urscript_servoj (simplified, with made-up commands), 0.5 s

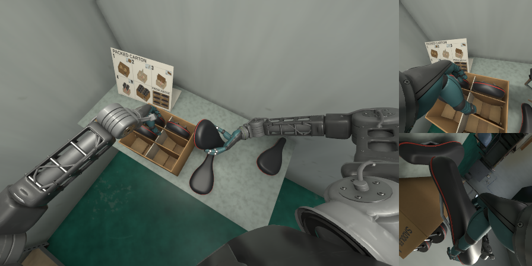R joints 25 71 -75 102 0 51 -62, 388 -191 251, 71 70 6, -67 71 -21, 96, tips 16 -14 122, 21 106 124, 4 109 124, -12 107 122. L joints 75 31 -85 102 59 -63 63, 523 -13 347, -21 -19 -96, -94 29 15, 73, tips 15 -3 124, 24 -91 126, 6 -91 125, -10 -40 66. Torso joints 457. Base. Head -30 68. Camera 209 -29 896, 32 -19 -93, -50 -86 0
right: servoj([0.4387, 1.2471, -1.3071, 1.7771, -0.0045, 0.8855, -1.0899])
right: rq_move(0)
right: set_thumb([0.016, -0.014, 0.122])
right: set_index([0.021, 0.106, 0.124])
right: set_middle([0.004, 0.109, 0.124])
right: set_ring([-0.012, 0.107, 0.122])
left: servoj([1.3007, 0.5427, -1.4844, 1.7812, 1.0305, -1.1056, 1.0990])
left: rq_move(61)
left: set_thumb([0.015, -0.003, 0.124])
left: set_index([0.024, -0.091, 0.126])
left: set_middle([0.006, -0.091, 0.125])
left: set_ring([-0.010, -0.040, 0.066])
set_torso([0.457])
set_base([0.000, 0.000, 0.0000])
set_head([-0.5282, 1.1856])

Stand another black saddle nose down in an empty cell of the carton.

right: servoj([0.4396, 1.2480, -1.3069, 1.7783, -0.0047, 0.8849, -1.0883])
right: rq_move(11)
right: set_thumb([0.013, 0.019, 0.124])
right: set_index([0.019, 0.079, 0.129])
right: set_middle([0.005, 0.094, 0.126])
right: set_ring([-0.011, 0.096, 0.124])
left: servoj([1.2943, 0.4287, -1.4344, 1.8091, 1.0330, -1.3510, 1.5535])
left: rq_move(60)
left: set_index([0.023, -0.091, 0.126])
set_base([0.000, 0.000, 0.0001])
set_head([-0.5309, 1.1856])
